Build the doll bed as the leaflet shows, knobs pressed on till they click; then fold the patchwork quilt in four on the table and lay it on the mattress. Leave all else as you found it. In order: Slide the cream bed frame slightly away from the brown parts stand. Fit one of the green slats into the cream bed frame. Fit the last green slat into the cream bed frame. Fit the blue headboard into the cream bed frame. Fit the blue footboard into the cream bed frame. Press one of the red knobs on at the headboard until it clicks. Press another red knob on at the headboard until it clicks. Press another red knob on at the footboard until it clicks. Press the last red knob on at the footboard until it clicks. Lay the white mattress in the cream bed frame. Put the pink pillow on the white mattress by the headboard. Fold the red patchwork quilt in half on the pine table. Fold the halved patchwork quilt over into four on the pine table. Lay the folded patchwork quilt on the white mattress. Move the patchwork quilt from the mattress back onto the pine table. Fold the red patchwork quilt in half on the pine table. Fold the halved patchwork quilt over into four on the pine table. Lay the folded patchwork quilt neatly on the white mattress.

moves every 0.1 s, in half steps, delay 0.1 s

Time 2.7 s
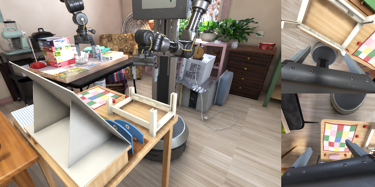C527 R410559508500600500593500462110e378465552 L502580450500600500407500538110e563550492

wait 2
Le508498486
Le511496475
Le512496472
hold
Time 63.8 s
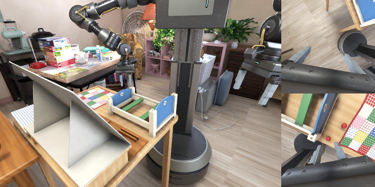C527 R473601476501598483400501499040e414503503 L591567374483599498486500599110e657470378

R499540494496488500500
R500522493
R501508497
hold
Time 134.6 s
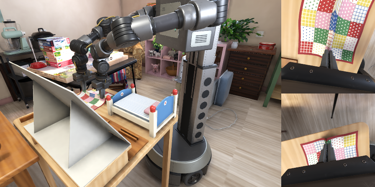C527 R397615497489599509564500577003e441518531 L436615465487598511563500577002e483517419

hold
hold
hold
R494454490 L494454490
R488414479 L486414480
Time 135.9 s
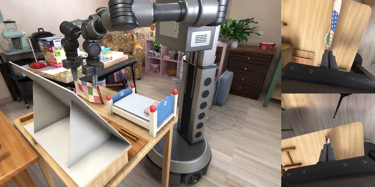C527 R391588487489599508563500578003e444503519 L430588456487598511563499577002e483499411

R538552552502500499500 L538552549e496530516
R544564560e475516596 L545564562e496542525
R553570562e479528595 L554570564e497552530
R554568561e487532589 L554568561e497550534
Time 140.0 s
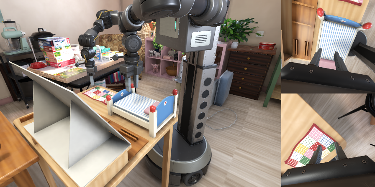C527 R409610511497600497471502596041e436507558 L486580422496600504563500578040e512487366

R490496492498462497500 L547472405497500495500
R491496493500462496500 L546470404497500495500
R492496491500462496500 L543472407497500495500
R493496492498462497500 L535478429e568480474
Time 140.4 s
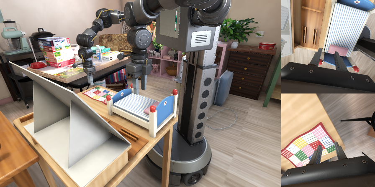C527 R407610509501600496446504584041e436505554 L496574402498600502563500578040e531482353

R491496493498464497500e502504487 L523486456e541474490
R492498498498472497500 L509492481497500499500e517480497
R496500498499482498500 L501498495
hold
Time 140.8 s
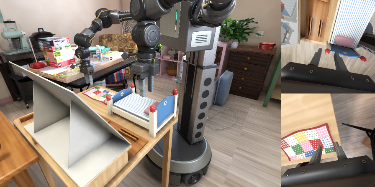C527 R406609508505600496426506567041e436505550 L502570389500600501563499578040e542478349

R499498498500498500500
hold
hold
hold
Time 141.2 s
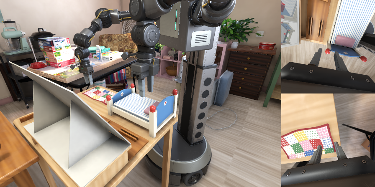C527 R405609507505600496423507563041e436505550 L502570389500600500563500578040e542478350

hold
hold
L499500498
hold
hold
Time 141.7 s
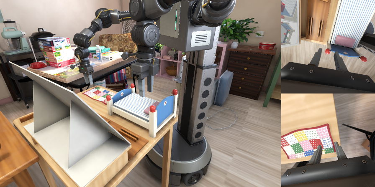C527 R405609507505600496423507563041e436505550 L502570389500600500563500578040e542478350

hold
R497530499
R494556497
R496566498
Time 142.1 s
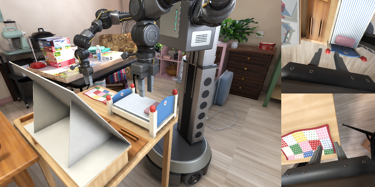C527 R405612508506600496423507563041e436506549 L502570389500600500563500578040e542478350

R496552498
R500536500e505540493
R500520500
R501510502
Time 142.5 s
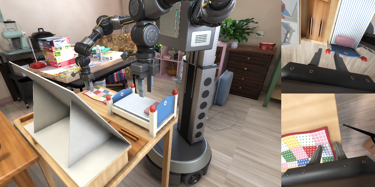C527 R404622507506600496423507563040e438516545 L502570389500600500563500578040e542478350

R501508502
hold
hold
R509506495499500498460
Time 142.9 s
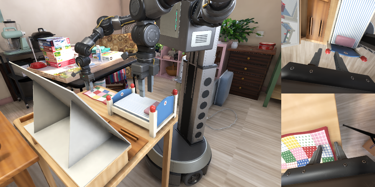C527 R404622507505600496423506563040e438517545 L502570389500600500563500578040e542478350

R515506489
R521506485
R522506482
R516506488
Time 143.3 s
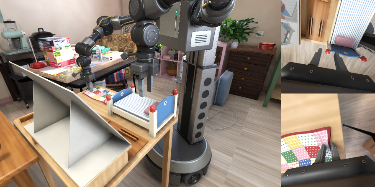C527 R405622506505600496423506563018e438517545 L502570389500600500563500578040e542478350

hold
hold
hold
hold
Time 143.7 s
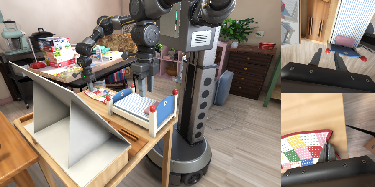C527 R407622504505600495423507563004e438517545 L502570389500600500563500578040e542478350

R503502498
R512478493504500502500
R518454487506500506500
R514456487
R507478496
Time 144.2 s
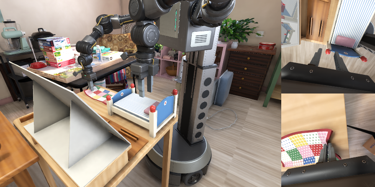C527 R409618503503600497423504563004e437513546 L502570389500600500563500578040e542478350

hold
L498500501
hold
hold
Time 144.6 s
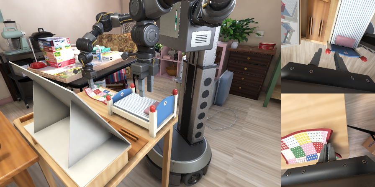C527 R410615502503600498423503563004e437511547 L502570389500600500563500578040e542478350

R526470478502500503500
R550442459506500506500
R554442454507498508500
R548462460506500506500
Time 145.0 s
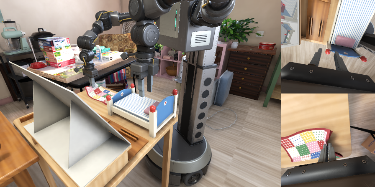C527 R414610499500600499423501563004e437507546 L502570389500600500563500578040e542478350

R545476462505500504500
R545480462505500504500
R559494451507500508500
R576510439509500511500
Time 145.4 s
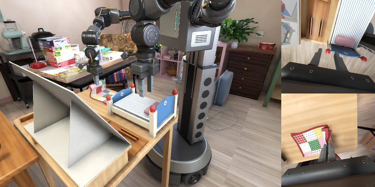C527 R424603491496600503422496563004e437503540 L502570389500600500563500578040e542478350

R580530435509500511500
R571544440511500510500
R560554448508500509500
R547556461507500508500
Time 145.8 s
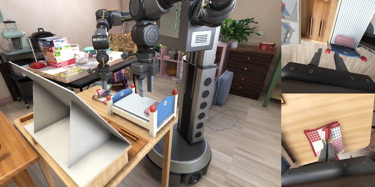C527 R439608478489599509423486563004e442508524 L502570389500600500563500578040e542478350

R533550474504500507500
R524538481503500505500
R513522490
R503508498
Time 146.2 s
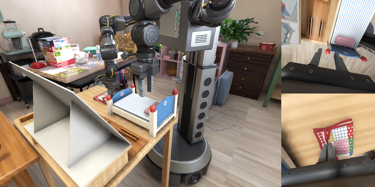C527 R447618472484598513424480562004e449516512 L502570389500600500563500578040e542478350

hold
hold
hold
R500500500500500500540
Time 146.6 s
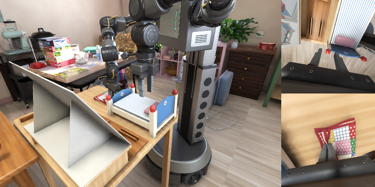C527 R448619472484598513424480562004e450517512 L502570389500600500563500578040e542478350

R500500500500500500540
R500500500500500500540
R501500502500500500527
hold
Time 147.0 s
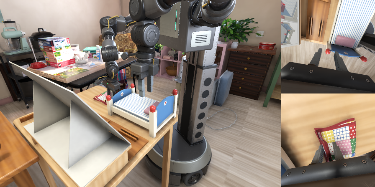C527 R448619472484598513424480562037e450517512 L502570389500600500563500578040e542478350

hold
R500494500
R502468496
R502442496
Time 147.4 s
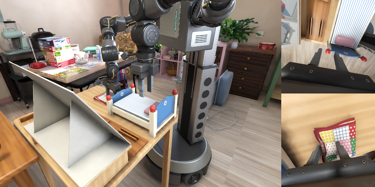C527 R448619472484598513424480562050e449517512 L502570389500600500563500578040e542478350

R481440516492500491500
R456458540484500481500
R433478560479500473500e449476623
R426492564477500472500e459488624
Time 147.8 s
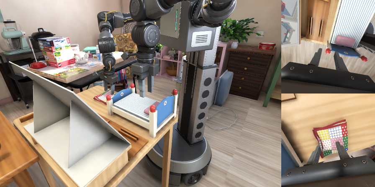C527 R444609475490599508423487563050e444509521 L502570388500600500563500578040e542478350

R443498552481500479500
R462498534487500486500
R482496513493500492500
R495498503498500497500
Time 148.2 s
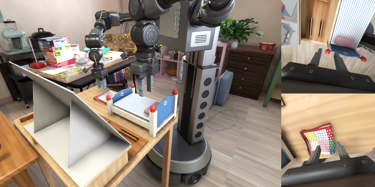C527 R432608485505600495423507563050e438508540 L502570389500600500563500578040e542478350

hold
hold
R505532501
R509562499
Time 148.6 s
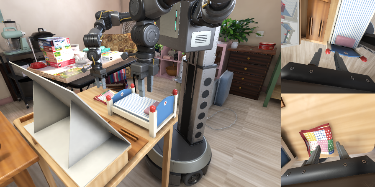C527 R432607485507600495423509563050e437508542 L502570389500600500563500578040e542478350

R509574499
R503558498
R503538501
R501522502
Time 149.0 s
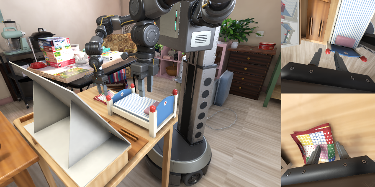C527 R433620485507600495423509563050e439517539 L502570389500600500563500578040e542478350

hold
hold
R500508500
hold
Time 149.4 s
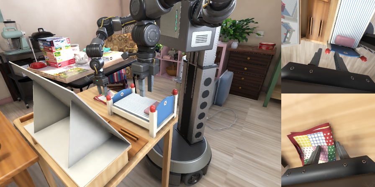C527 R433622485506600495423508563050e439518539 L502570389500600500563500578040e542478350

R502508499499500498460
R509508492499500498460
R519508484499500498460
R529508478498498497490
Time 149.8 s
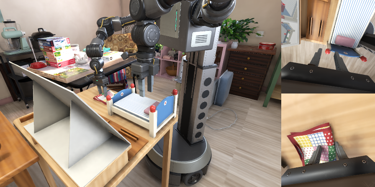C527 R433622485506600496423507563036e440518538 L502570389500600500563500578040e542478350

R525506483499500498490
R518506487499500498490
R510506494499500498490
R503508501500500500493
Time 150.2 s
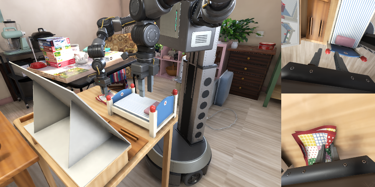C527 R437622482507600495423508563013e440519536 L502570389500600500563500578040e542478350

R501508502500500500493
R501508502500500500495
R503504501500500500495
R510478494
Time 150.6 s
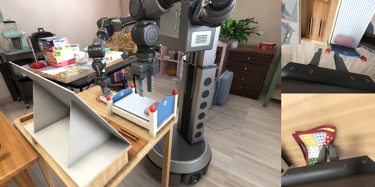C527 R437622482506600494423509563009e440519536 L502570389500600500563500578040e542478350

R516454488
R513458490
R507480496
hold
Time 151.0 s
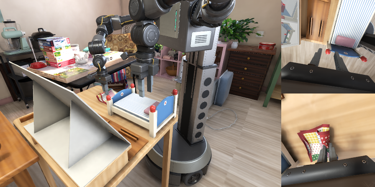C527 R439615480506600494423508563008e439515536 L502570389500600500563500578040e542478350

hold
hold
hold
hold
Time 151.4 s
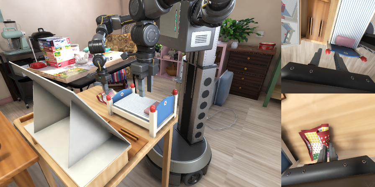C527 R440615480506600494423509563008e439515536 L502570389500600500563500578040e542478350

R515456489498500497500
R526414478496500493500
R527388470492500491500e492430510
R527388470491500489500e493430509
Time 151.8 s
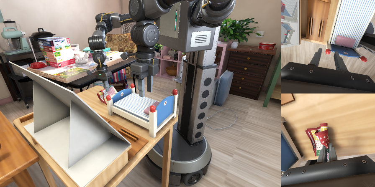C527 R442607478508599493423511563008e438510537 L502570389500600500563500578040e542478350

R526386469489500485500
R528386465488500484500
R535398461488500484500
R543404454488500484500
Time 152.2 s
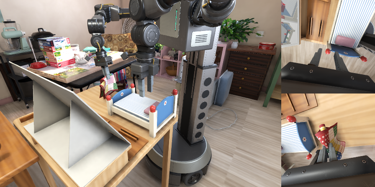C527 R448584471517597486425522562008e437497539 L502570389500600500563500578040e542478350

R554418445488500484500
R560430437486500485500
R570450429487500486500
R575468426490500487500
